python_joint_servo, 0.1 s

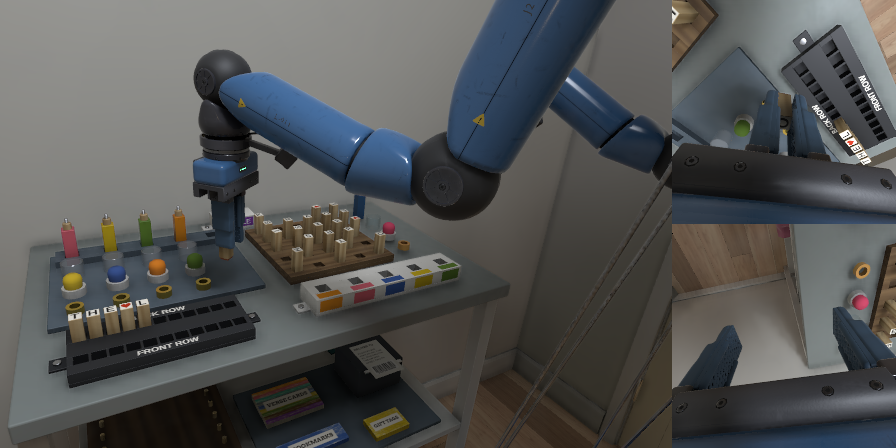R joints -19 5 117 0 -111 19, 455 -85 1028, 17 6 -98, -1 100 6, 94. L joints 34 11 98 1 -110 7, 427 449 972, 0 -1 -100, -66 76 -1, 14. Torso joints 808. Base. Camera -182 630 1255, 79 -47 -38, -49 -87 6
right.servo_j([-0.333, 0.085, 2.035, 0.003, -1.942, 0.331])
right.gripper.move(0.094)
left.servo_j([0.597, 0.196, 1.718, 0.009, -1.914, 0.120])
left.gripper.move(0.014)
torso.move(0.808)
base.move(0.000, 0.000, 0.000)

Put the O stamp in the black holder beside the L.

right.servo_j([-0.333, 0.085, 2.034, 0.002, -1.942, 0.332])
left.servo_j([0.721, 0.259, 1.617, -0.001, -1.875, 0.424])
left.gripper.move(0.000)
